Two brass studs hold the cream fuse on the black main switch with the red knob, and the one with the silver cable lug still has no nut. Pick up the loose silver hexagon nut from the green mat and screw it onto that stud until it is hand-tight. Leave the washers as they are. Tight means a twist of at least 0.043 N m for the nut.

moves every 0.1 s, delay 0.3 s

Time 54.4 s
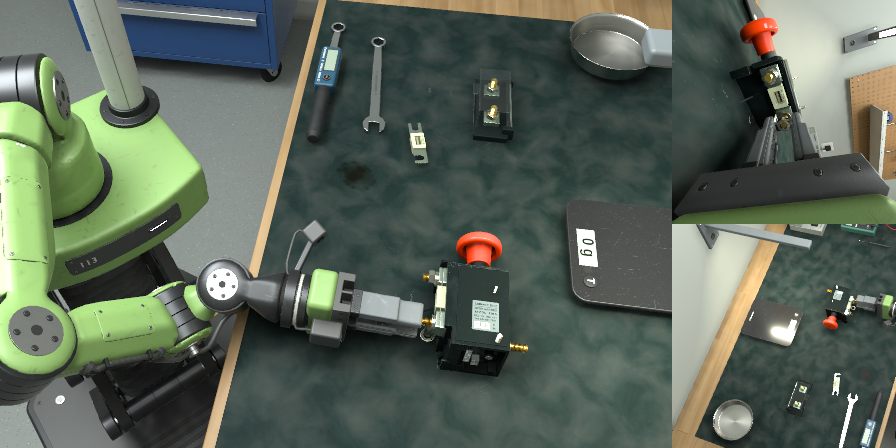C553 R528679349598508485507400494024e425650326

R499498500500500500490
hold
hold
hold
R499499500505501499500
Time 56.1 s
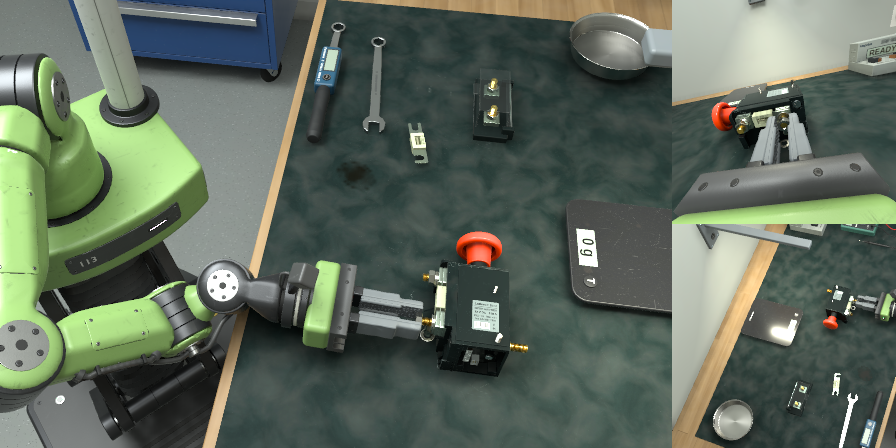C553 R529679349599508485484513402017e421656326

R498498500560506490500
R498499500556505490500
R498499500535503494500
hold
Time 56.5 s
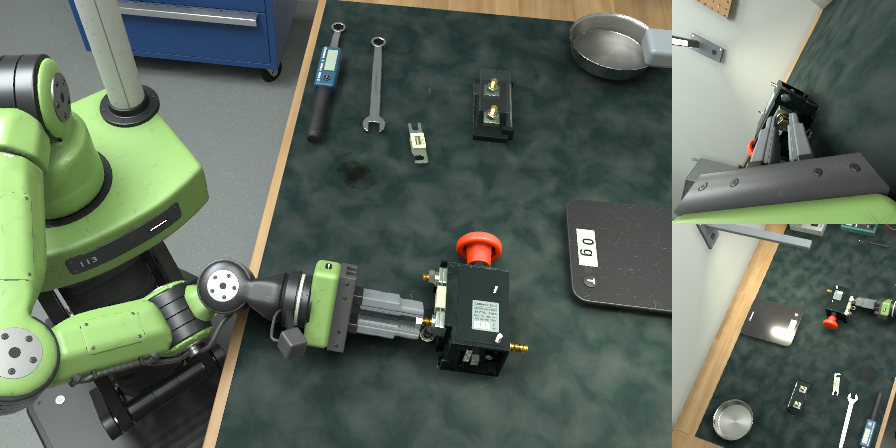C553 R529679349599508485485585450017e418661326

R498499500502501500500
hold
hold
R498499500500500500510
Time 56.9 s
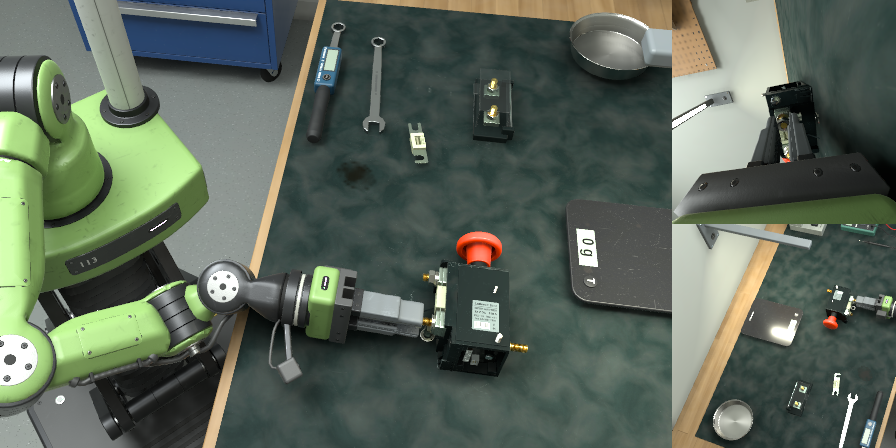C553 R529679349599508485492600501017e417664327

R498499500500500500507
hold
hold
R499498501495500501500
R499498501475498505500
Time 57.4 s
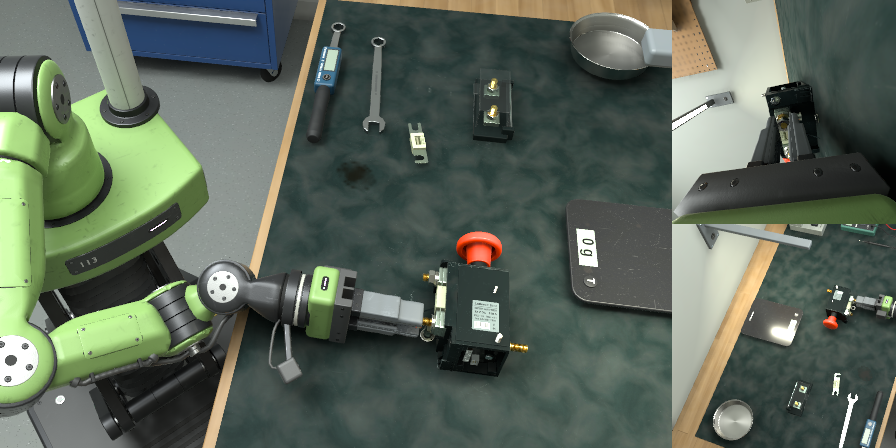C553 R529679349599507485493600502017e417664327

R499499501454496508500
R499499500443495510500
R500498500441495510500
R500499501440495510500
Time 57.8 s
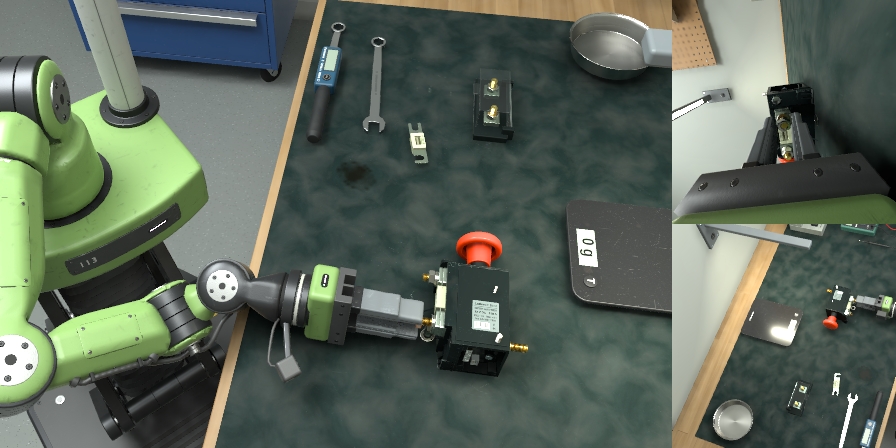C553 R528679349598508484490599486024e417663327

R499499501440495510500
R499498500441495510500
R499498500441495510500
R499499501441495509500
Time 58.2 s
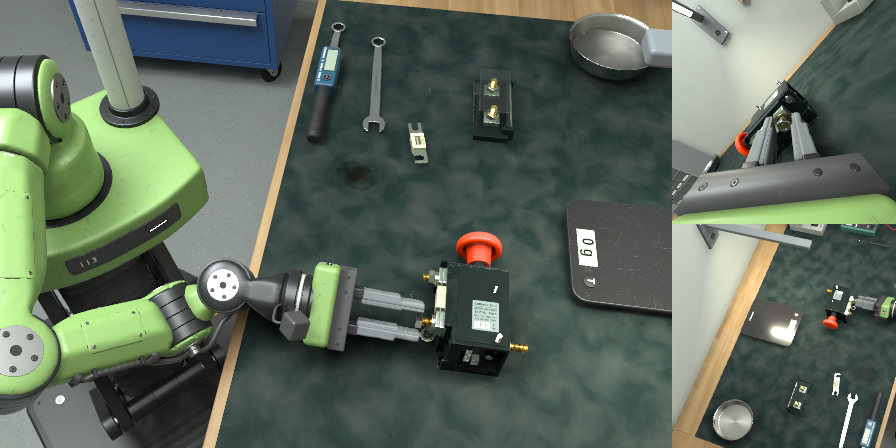C553 R529679349598508485483551416024e420658326

R499499501440495509500e503497500
R499499500440495510500
R499499500441496510500
R499498501441496510500
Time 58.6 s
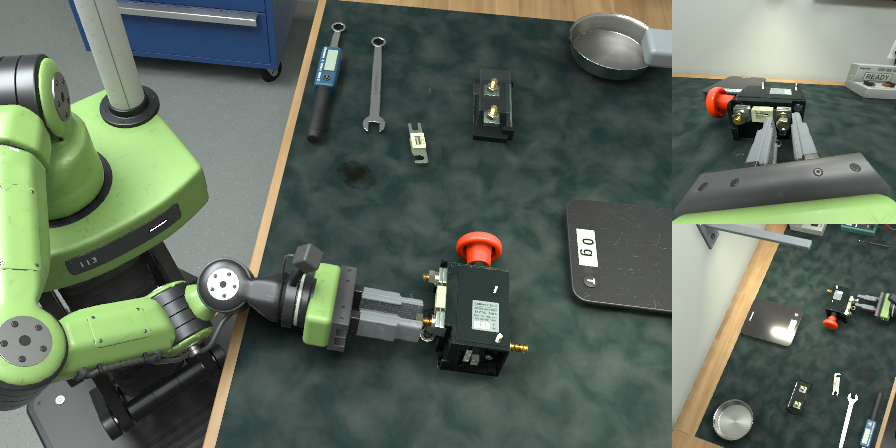C553 R529679349599508485489466407024e423654326

R499499501444496509500
R499498500465497506500
R499498500487499502500
hold
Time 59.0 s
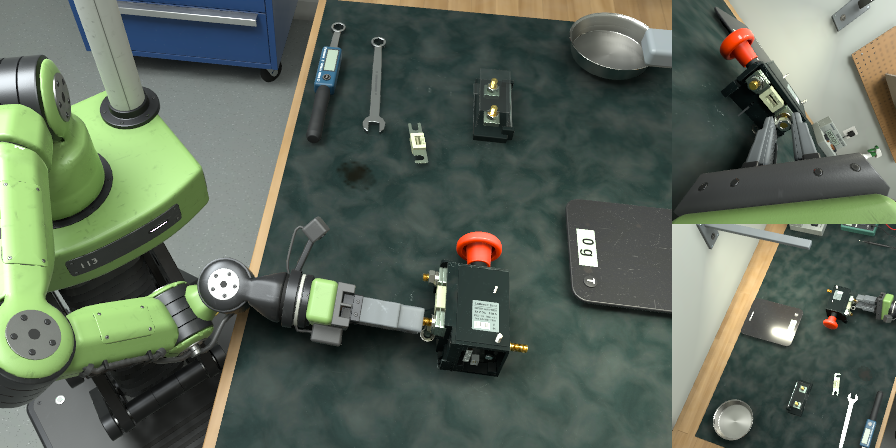C553 R529679349598508484503405468024e425652326

R498499501
hold
hold
R499499500500500500490
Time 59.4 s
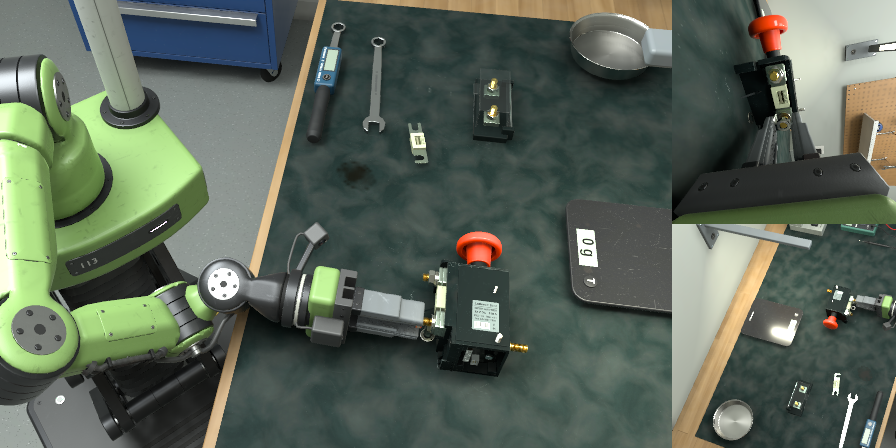C553 R529679349598508484508400499024e426650326

hold
hold
hold
hold
hold
